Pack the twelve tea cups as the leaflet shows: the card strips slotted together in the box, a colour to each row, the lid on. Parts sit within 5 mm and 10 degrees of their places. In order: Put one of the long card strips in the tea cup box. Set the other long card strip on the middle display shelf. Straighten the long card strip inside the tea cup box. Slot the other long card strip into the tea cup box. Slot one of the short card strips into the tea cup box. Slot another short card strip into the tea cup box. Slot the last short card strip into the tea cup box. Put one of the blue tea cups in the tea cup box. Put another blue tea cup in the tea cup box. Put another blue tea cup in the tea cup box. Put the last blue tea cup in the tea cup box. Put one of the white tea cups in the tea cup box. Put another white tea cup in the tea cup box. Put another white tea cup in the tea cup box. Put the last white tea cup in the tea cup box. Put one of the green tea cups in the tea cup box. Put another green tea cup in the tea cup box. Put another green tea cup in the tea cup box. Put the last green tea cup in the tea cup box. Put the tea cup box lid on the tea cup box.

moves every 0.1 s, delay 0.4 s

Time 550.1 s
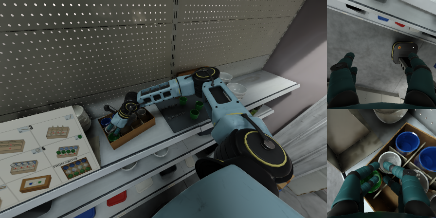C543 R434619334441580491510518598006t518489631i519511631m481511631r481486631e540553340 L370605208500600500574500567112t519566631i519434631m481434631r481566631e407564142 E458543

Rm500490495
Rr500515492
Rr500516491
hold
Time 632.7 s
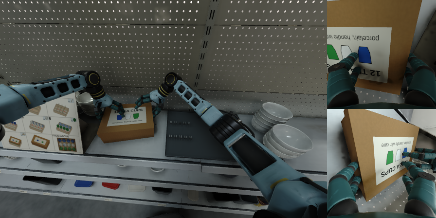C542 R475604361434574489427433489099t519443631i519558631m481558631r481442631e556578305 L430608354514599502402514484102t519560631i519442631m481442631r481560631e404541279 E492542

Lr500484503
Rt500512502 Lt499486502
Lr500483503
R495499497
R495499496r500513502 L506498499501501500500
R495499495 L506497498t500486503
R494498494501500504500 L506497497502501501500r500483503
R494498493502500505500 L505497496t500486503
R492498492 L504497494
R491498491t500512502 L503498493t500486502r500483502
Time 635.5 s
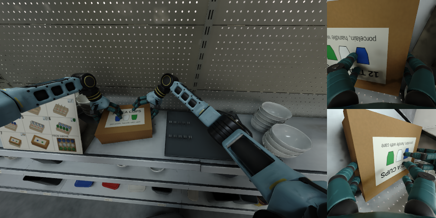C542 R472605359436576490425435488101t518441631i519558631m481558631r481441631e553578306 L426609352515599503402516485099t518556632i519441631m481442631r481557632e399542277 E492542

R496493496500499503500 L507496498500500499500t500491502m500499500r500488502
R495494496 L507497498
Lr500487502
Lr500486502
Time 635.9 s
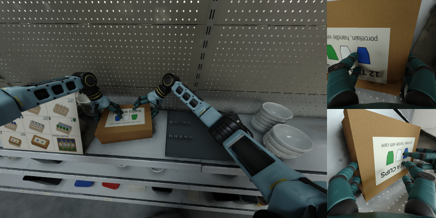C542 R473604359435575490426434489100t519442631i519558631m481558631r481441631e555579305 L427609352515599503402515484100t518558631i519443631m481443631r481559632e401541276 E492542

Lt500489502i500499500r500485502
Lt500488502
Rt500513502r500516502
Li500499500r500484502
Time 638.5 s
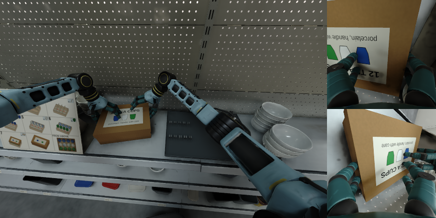C542 R470603359438578490423437488100t518442631i519558631m481558631r481442631e551576306 L425609352518598503403519484100t518558631i519441630m481441631r481558631e398543276 E492542

R491499497500500500500r500519503 L509517500m500504501
Rt500517503
Rr500521503 Lt500487503
Rt500519503r500522503 L508515499499500501500i500503502m500505502r500483503
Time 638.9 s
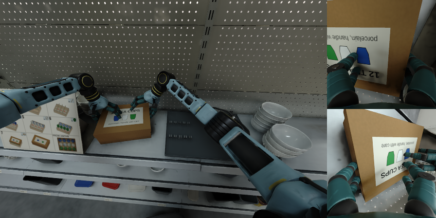C542 R470604360440580490421440488101t519441631i519558631m481558631r481440631e549575307 L425610353518598503403518484101t518559631i519442631m481441631r481559631e399543277 E492542

Rr500523503
Rt500520503 Lt500485504r500481504
R492496498r500524503 Li500504502
Rt500521503r500525503 L508514500t501484504m500506502r500480504
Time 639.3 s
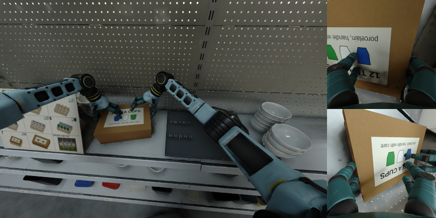C542 R470605360442581491420442488103t519439630i519558631m481558631r481439630e549575307 L426610353518598503403518485104t518561630i519441630m481441630r481561630e400544278 E492542

R494495498499500505500t500522503r500526503 L507510500t501483504r500479504
R496494498499500507500t500522503 L507505499499500500500t501482503e505497503
R497494498499500508500t500522503r500526503 L506501499t500483503i500505502r500479503e504497502
R498494498499499508500 L506498499m500506502e504496502
R497495498499499507500 L506498499500500500500
Lt500484502m500507502r500480503
Li500506501
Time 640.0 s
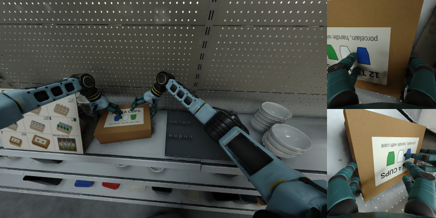C542 R470604360441580490421440489101t519441631i519558631m481558631r481441630e550576307 L426610353518598503403519485103t519559631i519441631m481441631r481559631e400543277 E492542

R494497496500500504500 Lt500492501i500505501r500489502
Rt500516502r500520502 Li500510502m500511502r500488502
Rt500515502r500519502 Lt500491502i500512502m500513502r500486502
Rr500518502 Lt500499500i500497501m500498501r500499500
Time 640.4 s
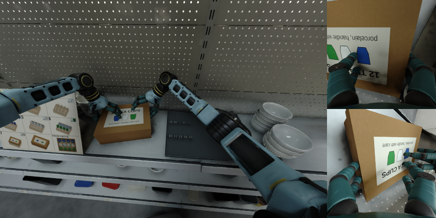C542 R471604359438577489423437489098t519445631i519558631m481558631r481444631e552577306 L426609352520598503403520484102t519559631i519441631m481441631r481559631e399542276 E492542

Rt500513502r500517502 Li500490498m500490498
Li500483494m500483495
Rt500511502r500515502 Li500482492m500482493
Rt500510502r500514502 Lt500494502i500482491m500482491
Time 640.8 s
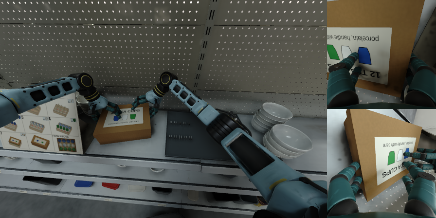C542 R471604359437577489424436489097t519446632i519558631m481558631r481445632e552577305 L426609352520598503403520484102t519562630i519444632m481444632r481562630e399542275 E492542

Rt500509502r500513502 Li500491496m500490495
Rt500508502r500512502 Li500497500m500496499
Rt500508501r500511502 Li500499501m500499501
Rt500507501r500511502
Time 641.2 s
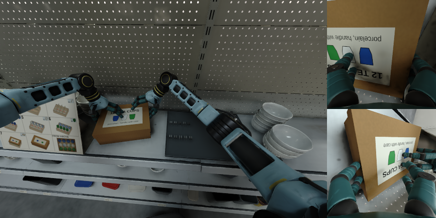C542 R471603359437577489424436489095t519447632i519558631m481558631r481447632e552577305 L426610352519598503403519484112t519566628i519430628m481430628r481567628e399542276 E492542

Rr500510502
Rt500506501
Rr500510501
Rt500506501r500509501
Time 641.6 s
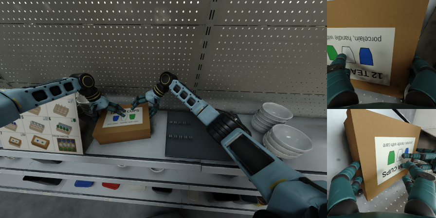C542 R471603359437577489424436489097t519445632i519558631m481558631r481446632e552577305 L426610352519598502403519485112t519567628i519420624m481420624r481567628e400542276 E492542

Rt500505501
Rr500509502
Rr500509502
R496496497500500501500t500505501r500509502 L505497499
R495493497499500500500r500509502 L506496500499500500500
R493490498498500499500 L505495501498500500500
R491489499497500499500 L504495501497500500500
R490491500 L503496502497501499500
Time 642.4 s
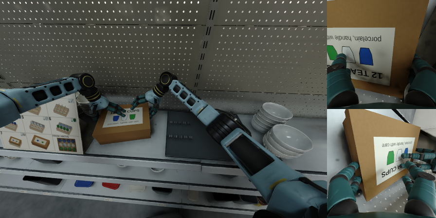C542 R471603359436576489424436489099t519443631i519558631m481558631r481443632e552577305 L426610352519598502403519485112t519567628i519420624m481420624r481567628e400542276 E492542

R490494500498500500500 L502498502498501498500
R491498498499500500500r500511502 L502502501
R493500497499500500500t499508502r500512502 L503505499499500497500
R497501495t499509502 L507505497
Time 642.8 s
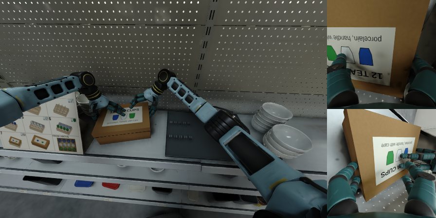C542 R469601359439578488422438490101t519441631i519558631m481558631r481441631e550575306 L426609352518598500403518484112t519567628i519420624m481420624r481567628e401542277 E492542

R501501494500500501500r500513502 L510502496
R504500492t500510502 L513500495
R505500491r500514502 L514499494
R505500491t500510502 L514500494501500499500
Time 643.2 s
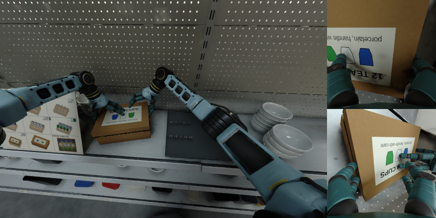C542 R468600360440579487421439491102t518440631i519558631m481558631r481440631e547571306 L426609353520598498403519484112t519567628i519420624m481420624r481568628e402543278 E492542

R504500492501499502500 L513500494502500499500
R504501492502499502500 L513501494503500500500
R503502493t500510502 L512502495503500500500
R502501494502500502500t501510502 L512502496
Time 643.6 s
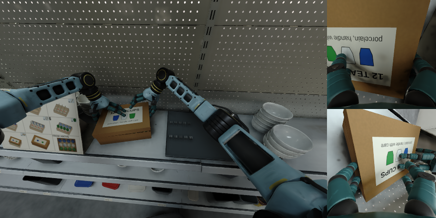C542 R470601359441580488420440491101t518441631i519558631m481558631r481441631e549573306 L427610352521598498403520484112t519568627i519420624m481420624r481569627e402544277 E492542

R502501496r500513503 L511501498
L510500499501500500500
hold
R498499497500499503500
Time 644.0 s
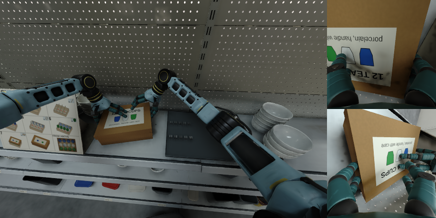C542 R472601357442580489420441489100t518442631i519558631m481558631r481442631e552575306 L429611350521598501403521484112t519568627i519420624m481420624r481569627e400543276 E492542

L507500499
hold
hold
R499499498 L508500499500500499500
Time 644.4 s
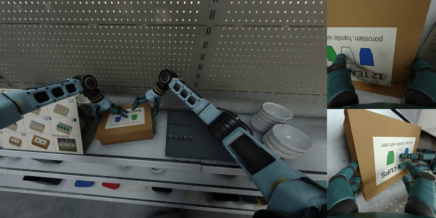C542 R473602357442581490420441489100t519442631i519558631m481558631r481442631e554576306 L430611350520598502403520485112t519569627i519420624m481420624r481569627e400543276 E492542

R501500498t500509502 L510501499
R502500498500500501500 L512501500
R503500498 L513502500
R504502498500500502500 L513503500i500499499m500498499
R505505498499500504500t499509502 L513504500500500500500
R505507498499500505500 L513504500500500501500m500499499
